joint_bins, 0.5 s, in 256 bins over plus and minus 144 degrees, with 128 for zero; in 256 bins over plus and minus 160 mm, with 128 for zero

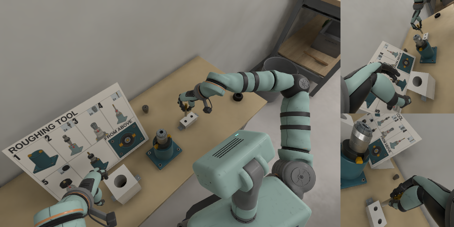R joints 130 64 -78 107 -103 75 -166, 540 -39 139, -1 0 -100, 74 67 0, 5, tips 13 29 105, 20 46 106, 6 48 105. L joints -27 100 110 117 164 -127 73, 335 337 247, 0 0 -100, -95 31 0, 52, tips 13 -7 104, 20 -71 105, 6 -71 106. Torso joints 94. Camera 133 205 816, 51 -21 -83, -43 -90 -3

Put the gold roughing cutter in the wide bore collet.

142 118 127 119 129 139 135 2 128 128 128 128 128 128 128 128 128 128 128 128 128 128 128 128 164 128 128 128 128 128 128 128 128 128 127
